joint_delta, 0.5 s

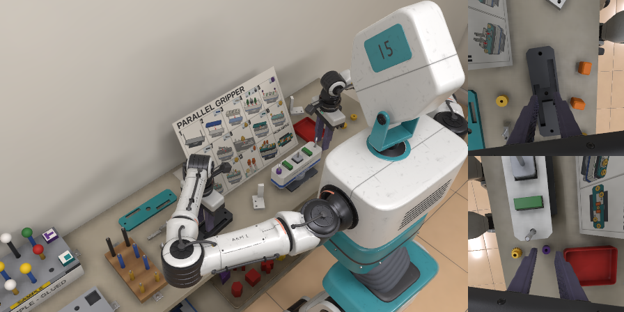R joints 92 45 -97 116 -91 84 -8, 397 -168 904, 0 0 -100, 98 -18 0, 34. L joints 107 77 -113 122 90 -82 -36, 365 344 905, 0 0 -100, -98 -17 0, 30. Torso joints 360. Base. Camera -320 747 2070, 54 -40 -74, -60 -80 0

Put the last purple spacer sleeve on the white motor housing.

R484498492495482487499500 L499500499501498501503500 B500500500
